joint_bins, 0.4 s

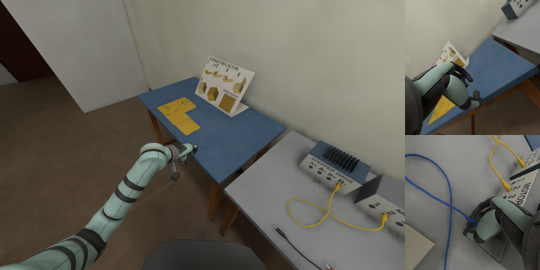R joints -22 58 39 70 104 -106 -50, 140 -709 36, -34 -30 -89, 69 57 -46, 2, tips 16 28 90, 17 47 91, 5 38 52. L joints 20 19 -23 117 50 -80 24, 456 64 105, 23 -18 -96, -75 60 -29, 14, tips 14 -21 90, 15 -58 91, 5 -37 62. Torso joints 317. Base. Camera 104 1 598, 70 3 -71, 4 -100 0

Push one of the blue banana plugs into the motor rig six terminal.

127 126 130 132 124 132 124 0 129 135 123 130 121 123 128 128 128 128 128 128 128 128 128 128 45 128 128 128 128 128 128 128 128 128 128 128 128 128
